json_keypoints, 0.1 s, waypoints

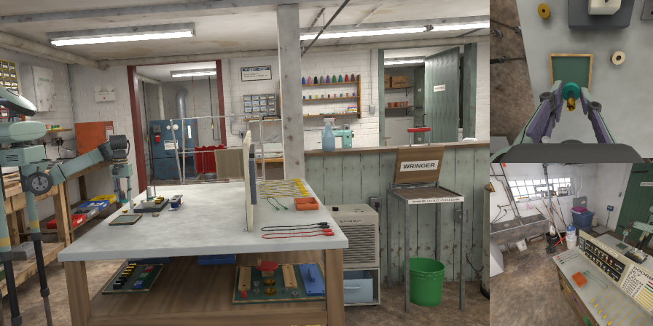R 678 -193 971, 0 0 -100, 100 -9 0, 29. Base. Camera 1144 -1887 1316, 5 99 -13, 100 -6 -6
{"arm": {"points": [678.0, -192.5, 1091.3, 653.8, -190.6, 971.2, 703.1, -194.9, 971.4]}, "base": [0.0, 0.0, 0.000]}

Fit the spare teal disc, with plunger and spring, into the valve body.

{"arm": {"points": [689.6, -158.2, 1121.0, 666.9, -156.7, 1001.0, 712.4, -160.4, 1001.0]}}
